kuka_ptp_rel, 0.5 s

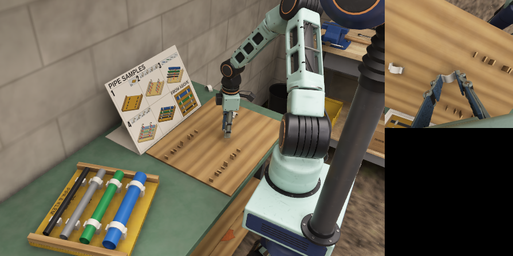R joints 67 48 29 108 -40 34 -46, 368 -325 53, 0 0 -100, -56 83 0, 38. Torso joints 432. Base. Camera -70 749 943, 38 -69 -61, -87 -50 2

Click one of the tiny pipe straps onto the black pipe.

PTP_REL {A1 -6.57, A2 -5.11, A3 5.52, A4 2.49, A5 1.71, A6 3.93, A7 -1.07}
GRIP(28.8)
